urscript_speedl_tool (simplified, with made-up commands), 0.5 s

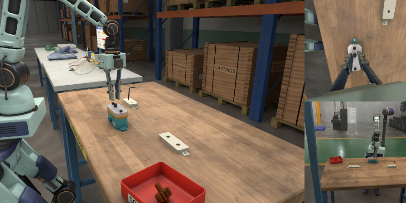R -166 304 1007, 0 100 0, 75 0 66, 19. Base. Camera 431, 0 31 95, 100 0 0

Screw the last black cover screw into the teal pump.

speedl(in_tool([0.034, 0.010, 0.046, 0.00, 0.01, -1.10]), a=5)
rq_move(220)
set_base([0.000, 0.000, 0.000])
